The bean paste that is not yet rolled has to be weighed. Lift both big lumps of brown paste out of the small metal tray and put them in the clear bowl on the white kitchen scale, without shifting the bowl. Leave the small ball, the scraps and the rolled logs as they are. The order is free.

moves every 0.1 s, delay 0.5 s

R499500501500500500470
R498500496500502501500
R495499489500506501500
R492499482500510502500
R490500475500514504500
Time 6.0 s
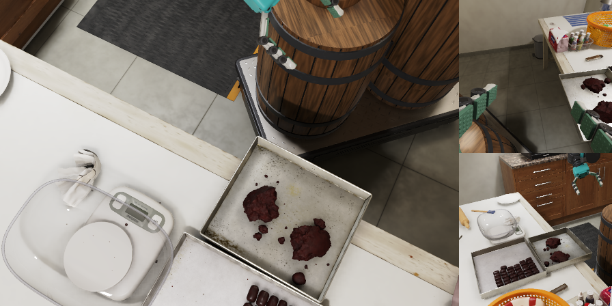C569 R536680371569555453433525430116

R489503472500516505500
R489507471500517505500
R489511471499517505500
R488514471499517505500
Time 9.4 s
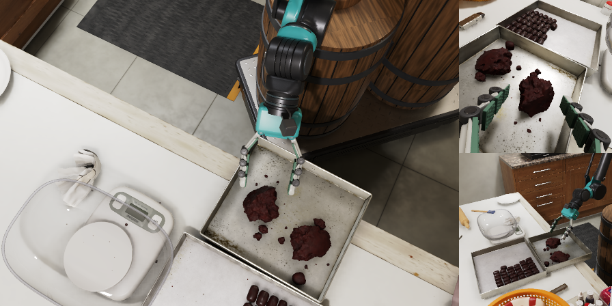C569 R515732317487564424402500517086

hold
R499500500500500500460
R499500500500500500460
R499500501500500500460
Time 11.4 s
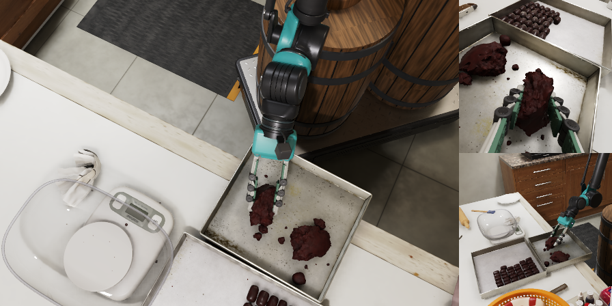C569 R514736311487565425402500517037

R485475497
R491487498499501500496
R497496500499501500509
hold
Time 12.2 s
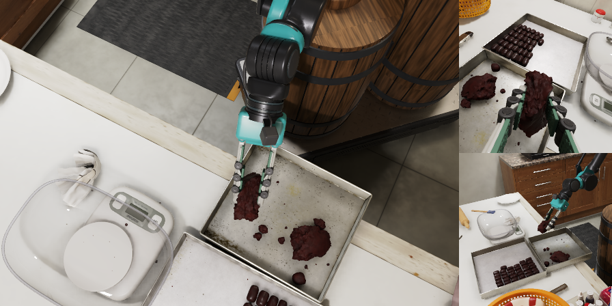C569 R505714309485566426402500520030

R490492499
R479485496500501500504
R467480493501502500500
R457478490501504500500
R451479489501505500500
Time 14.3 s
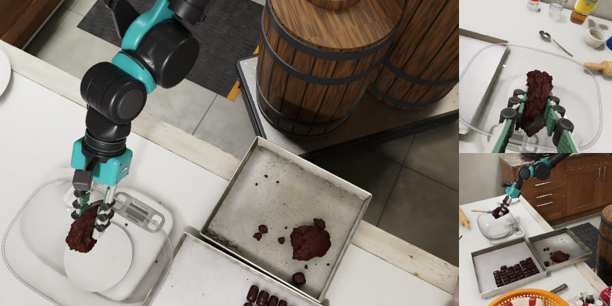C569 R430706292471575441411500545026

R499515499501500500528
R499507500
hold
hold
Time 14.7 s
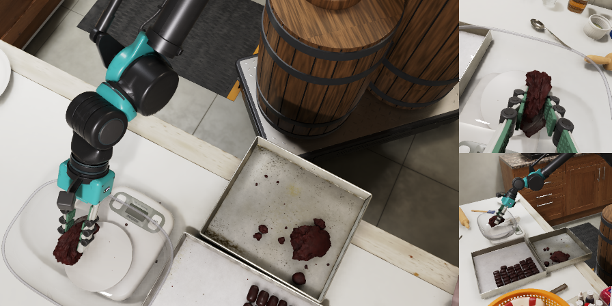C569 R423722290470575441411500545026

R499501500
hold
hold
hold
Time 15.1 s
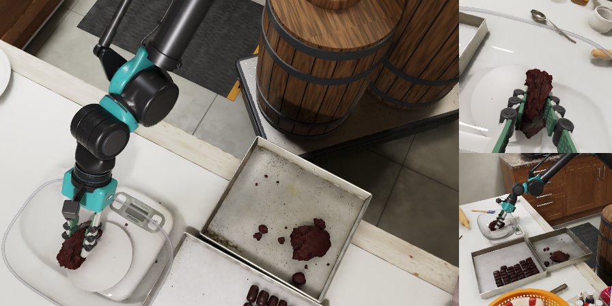C569 R423728289470575442411500545026

hold
hold
R503491506499500500500
R506481511
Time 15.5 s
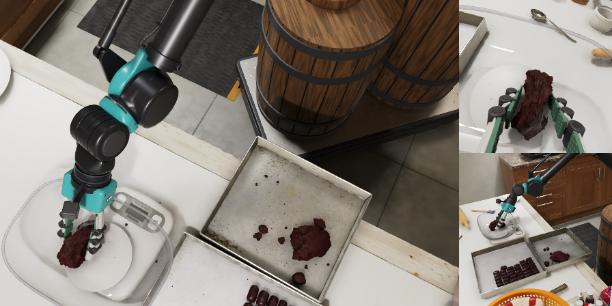C569 R423728289470576442411500545054

R513471514
R522465514500500499540
R533466513500500499540
R541472511499499500540
R547479509499495500540
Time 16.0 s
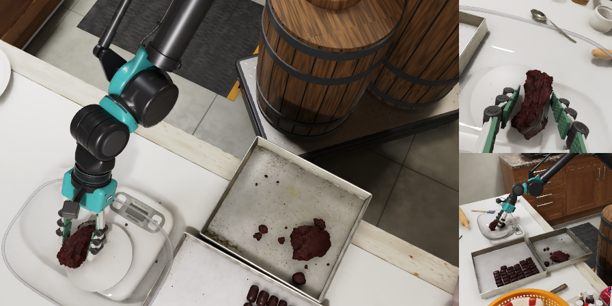C569 R424725290470575441411500545054

R551485508498492500540
R552490507498490500540
R554493507497488500533
R553497507497487500500
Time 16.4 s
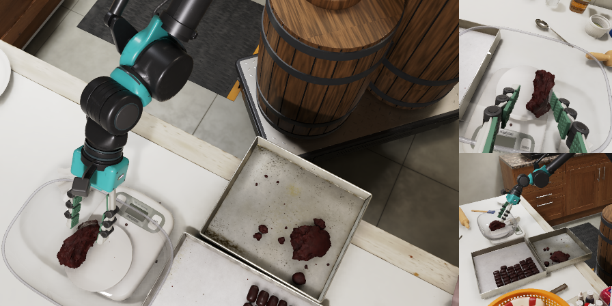C569 R435712296470575441411500545054

R554499507497486500500
R554501507497485500500
R554502507497484499500
R553504507497484499500
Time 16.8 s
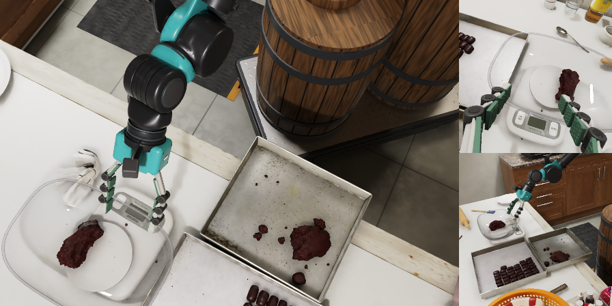C569 R457706299477574436406501535094

R553506507497484500500
R553508507497484500500
R553509507497485499500
R553511507497486499500
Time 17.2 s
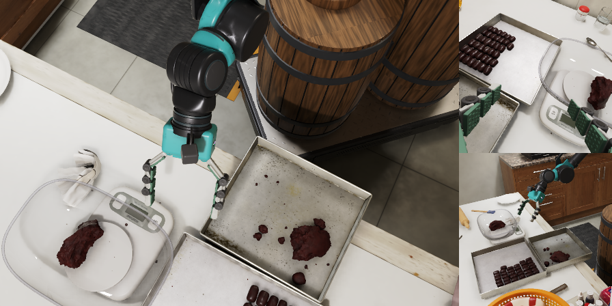C569 R481706301490570430401501515107

R552513507497488499500
R550517505498490499500
R546519503499491500500
R534519499
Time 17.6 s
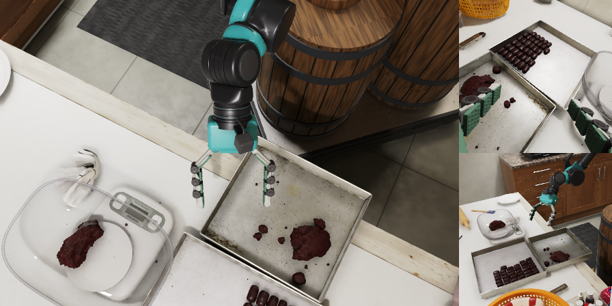C569 R504709304506567426400500492107

R521517496
R509511496500499499500
hold
hold
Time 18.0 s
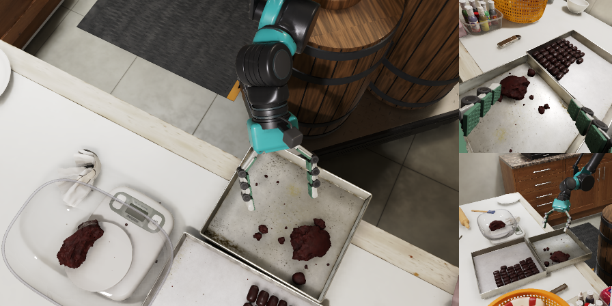C569 R526715306517564425403500477107

hold
R501509494500499500496
R504518487500497500500
R506526481501496500500
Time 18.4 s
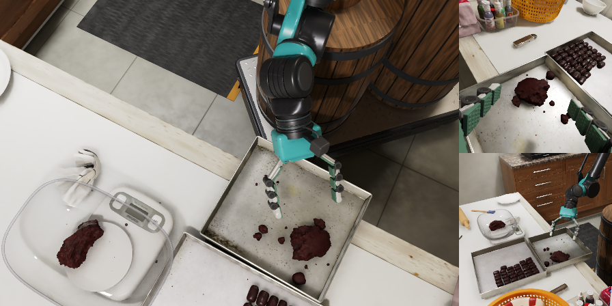C569 R534721305520564426403500474107

R507529480501496499500
R506528482
R505523485
R504516489
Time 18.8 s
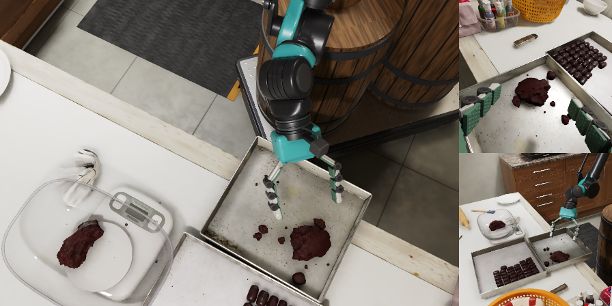C569 R534723303521564426404500473107

R502511493
R501506497
hold
hold
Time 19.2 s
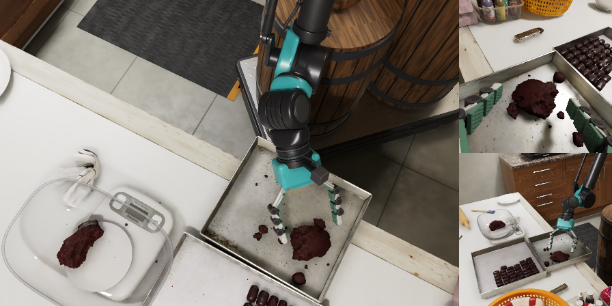C569 R537735295525564427405501469103

R499499501500500500460
R499499500500500500460
R499499500500500500460
hold
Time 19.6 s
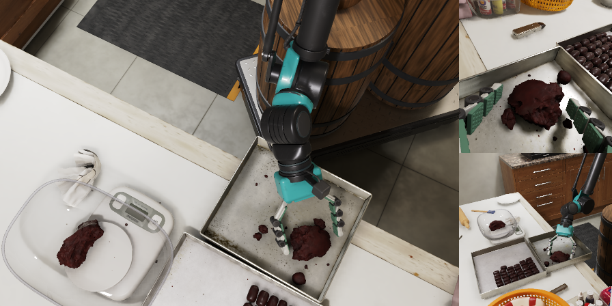C569 R538740292525564427405501469103

hold
R500500501500500500460
R500500501500500500460
R499499501500500500460
R499500501500500500490
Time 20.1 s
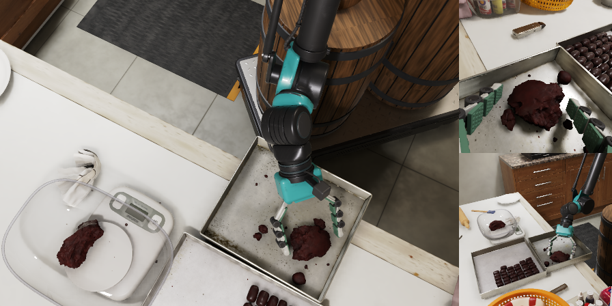C569 R538740292524564427405501469103

R500501500500500500490
R500501500500500500490
hold
R500501500
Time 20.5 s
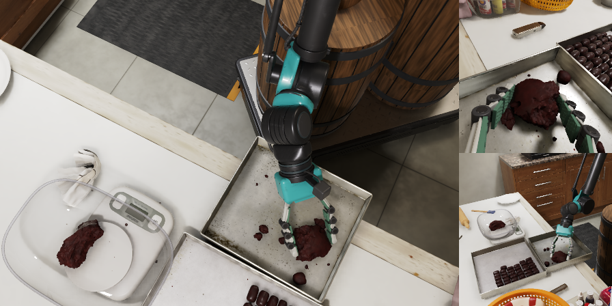C569 R538739292524564427405500469060

hold
hold
hold
hold
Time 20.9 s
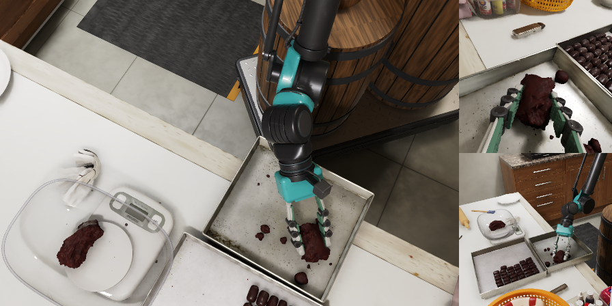C569 R538739292524564427405500469051

hold
R499493500501500500492
R498484500
R496472500
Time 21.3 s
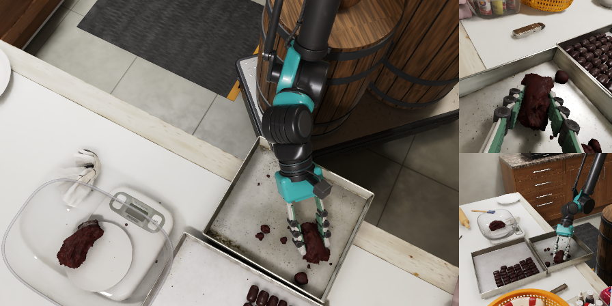C569 R538739292524564427405500469037

R492463500500501500504
R487458499500503500505
R483458499499504500500
R483466499499504500500
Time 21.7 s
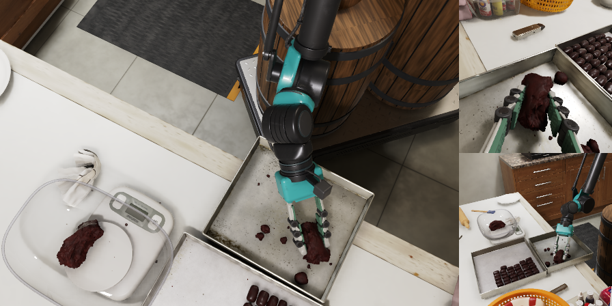C569 R538736292524565428405500469035

R485476499
R491487499
R496495500500501500500
hold
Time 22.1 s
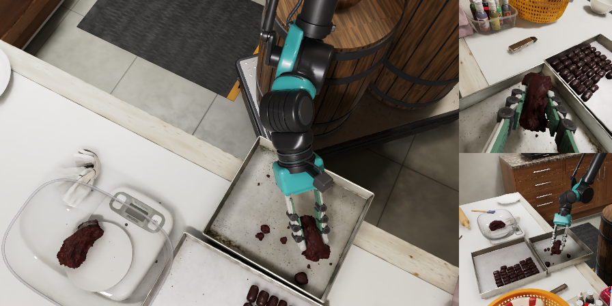C569 R533720291522566428404500472031

hold
hold
hold
R488492499499501499500
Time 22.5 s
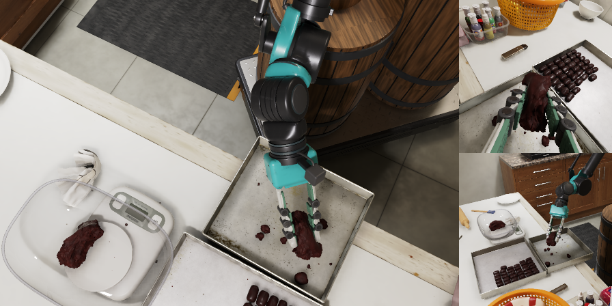C569 R529713291520566427403500474030

R476484498500504499504
R462480497501507499500
R453479496501509500500
R447480495502512500500
R446483494502514500500
R444486494502515500500
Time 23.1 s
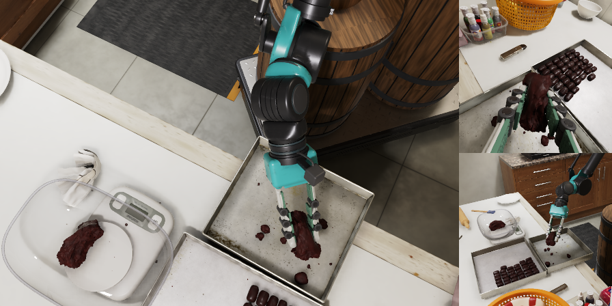C569 R526711290519565427403501476030

R443489495503515501500
R443491495503516501500
R442494495503516500500
R442498495503515500500
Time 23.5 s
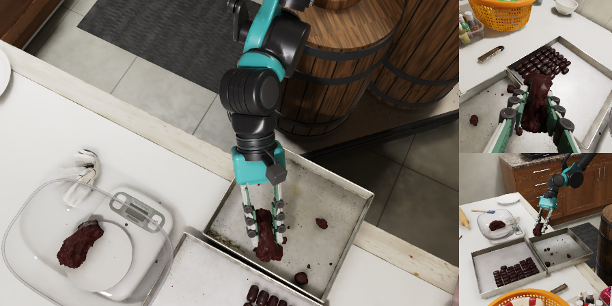C569 R507703288509568427401502490027

R442502495503515500500
R443507495502514501500
R445513495502513501500
R449522496502510501500
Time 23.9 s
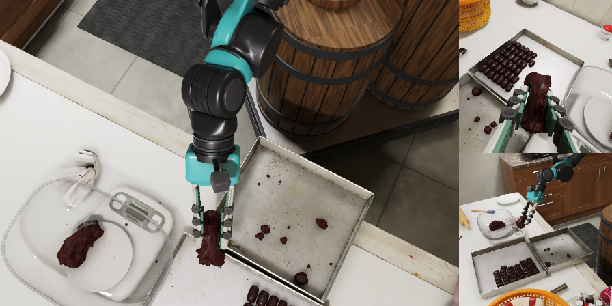C569 R483699286493571430401502512026

R454530496501508500500
R465537496
R476540497
R487537497501500501500
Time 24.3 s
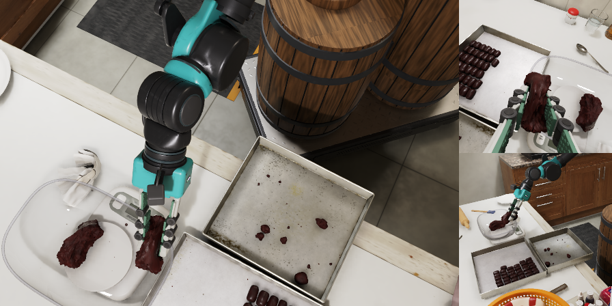C569 R458701284480574436405502532026

R493532498
R497524498
R498517499500500500528
R499508500
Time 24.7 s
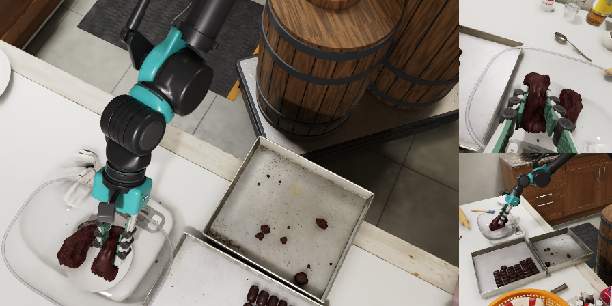C569 R441714282474575439408501540026

hold
hold
hold
hold
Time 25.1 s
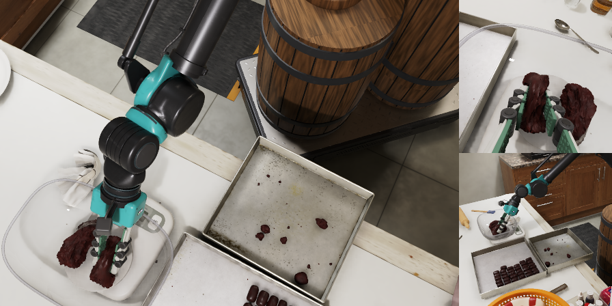C569 R438727281474575440408500540026

hold
hold
hold
hold
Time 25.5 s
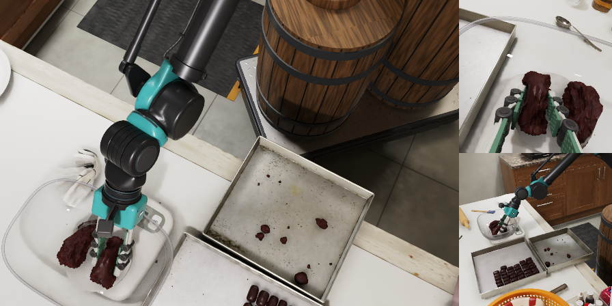C569 R438728281474575440408500540047

R502490506500501500500
R505479513500501500540
R508468520500501500540
R509461524500500500540
R511456527498500501540
R511454527496500502540
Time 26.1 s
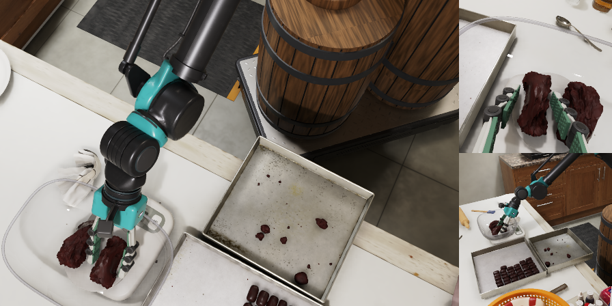C569 R438728281474575440409500540054

R511453527493500503540
R510455525491500504536
R509463521492500503500
R506474515494500502500
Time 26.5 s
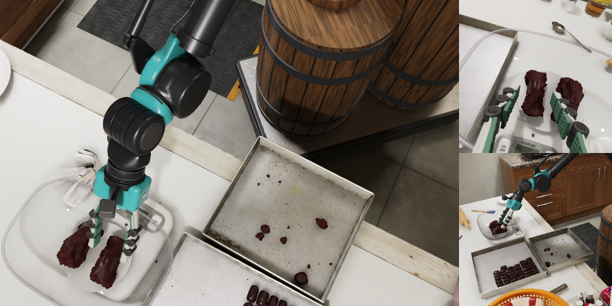C569 R442713289473575440409500541061

R502486508
hold
hold
hold
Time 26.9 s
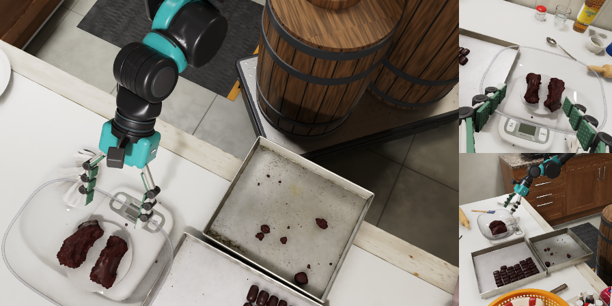C569 R447694300469567433409500541095

hold
hold
hold
hold
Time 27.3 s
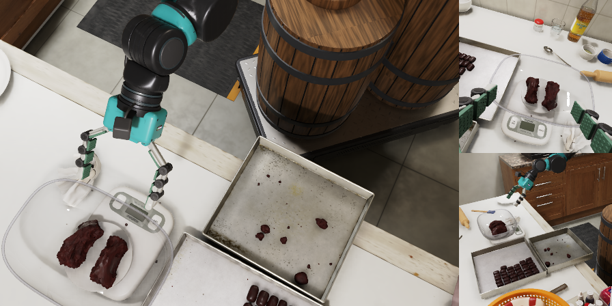C569 R448689303469565430409500541116

hold
hold
hold
hold
